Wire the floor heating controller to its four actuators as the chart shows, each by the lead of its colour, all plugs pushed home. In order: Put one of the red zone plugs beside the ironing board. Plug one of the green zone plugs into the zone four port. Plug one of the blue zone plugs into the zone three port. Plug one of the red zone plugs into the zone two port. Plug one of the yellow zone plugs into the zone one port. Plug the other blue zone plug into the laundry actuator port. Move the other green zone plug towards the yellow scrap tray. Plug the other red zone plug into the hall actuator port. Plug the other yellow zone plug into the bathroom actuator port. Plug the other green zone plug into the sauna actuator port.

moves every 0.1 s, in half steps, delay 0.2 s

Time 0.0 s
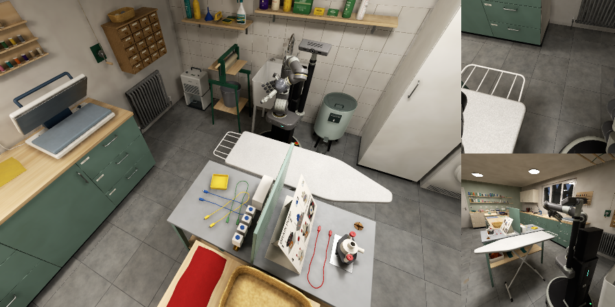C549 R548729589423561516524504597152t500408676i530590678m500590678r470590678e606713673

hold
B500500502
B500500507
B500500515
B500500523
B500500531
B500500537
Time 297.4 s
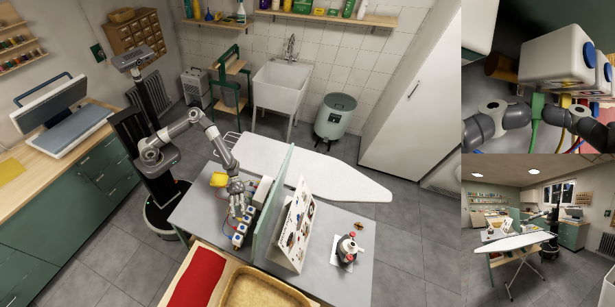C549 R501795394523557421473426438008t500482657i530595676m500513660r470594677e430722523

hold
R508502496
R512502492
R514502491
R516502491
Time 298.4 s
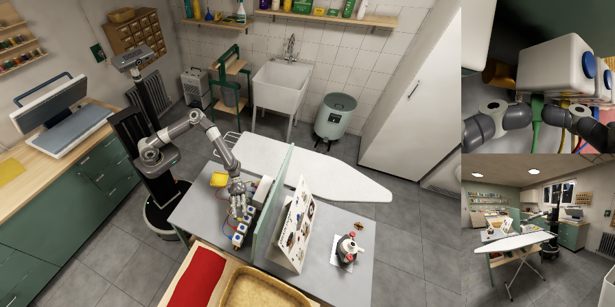C549 R503795392523557421473426438007t500482656i530594677m500513659r470594677e431724521

R506502498
R502502500
hold
hold
Rt500510495m500482490
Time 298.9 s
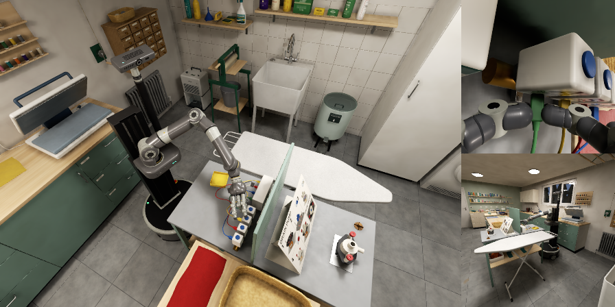C549 R502795392523557421473426438007t500482656i530594677m500513660r470594677e431723522

Rt500503498m500493497
Rt500499500m500500501
Rt500498500m500502500
Rt500497500m500503500
Rt500496500m500504499
Rt500487501i500515492m500514499r500515492
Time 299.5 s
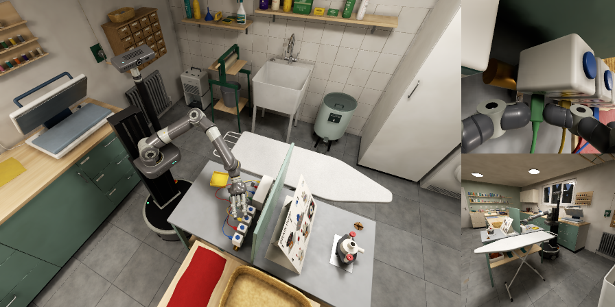C549 R503795392523557421473426438012t500480657i530594677m500515660r470594677e431723522

Rt500487502i500517491m500516500r500517491
Rt500491502i500517490m500511500r500520488
Ri500516489r500516489
Ri500513490r500513490
Rt500500499i500510492r500509493
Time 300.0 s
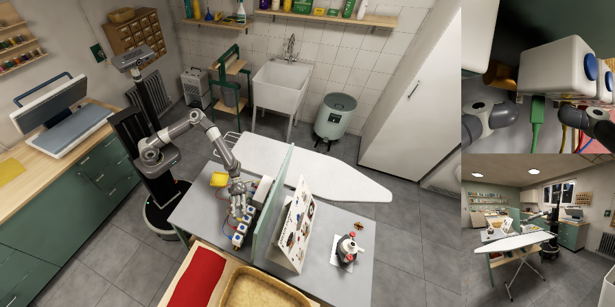C549 R503795392523557421473426438039t500468658i530612667m500530660r470613666e431723522

hold
Ri500504496r500502498
Ri500502498
Rr500501499
Ri500503497r500504496
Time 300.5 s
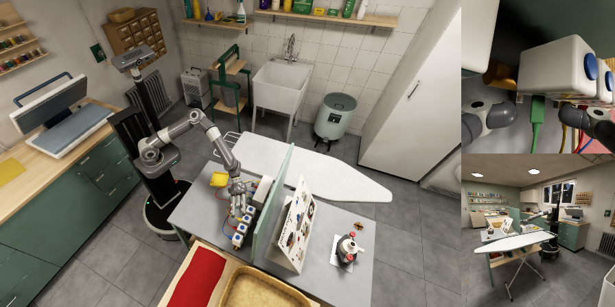C549 R503795392523557421473426438040t500468657i530623658m500531660r470623658e431723522

hold
R498496502
R495484514
R491470526502500498500
R485460533516498491500
R479456533531498483500e445390472
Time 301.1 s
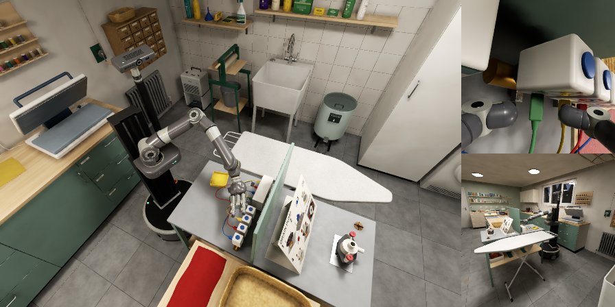C549 R502794393523557421473426438040t500468657i530622659m500531660r470622659e430722523

R473456525537498477500e436384456
R473462521537496475500e428386441
R469464517537498475500e422392431
R459462515537498475500e413400427
R451460514537498473500e403410426
